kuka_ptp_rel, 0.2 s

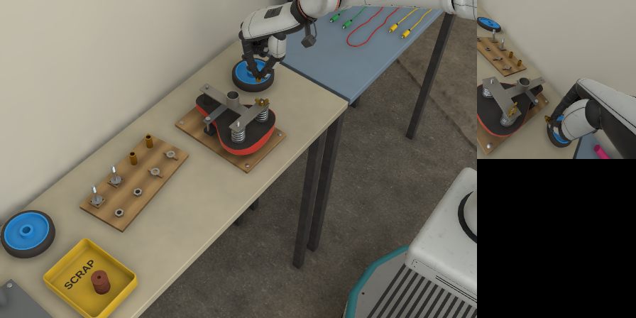R joints 1 11 103 17 36 -47, 685 57 106, 4 3 -100, 95 32 4, 0, tips 21 55 176, 23 76 178, 9 62 93, -14 58 83, -31 58 75. Torso joints 399. Base. Camera 54 965 1146, 38 -50 -78, -79 -61 0

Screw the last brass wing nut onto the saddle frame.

PTP_REL {A1 -4.48, A2 -3.57, A3 -0.99, A4 -14.32, A5 1.99, A6 20.07}
SET_thumb({thumb_x 1.1, thumb_y 2.0, thumb_z -1.2})
SET_index({index_x 1.0, index_y -3.2, index_z -2.0})
SET_middle({middle_x 0.0, middle_y 1.0, middle_z -2.5})
SET_ring({ring_x -0.1, ring_y 1.6, ring_z -0.9})
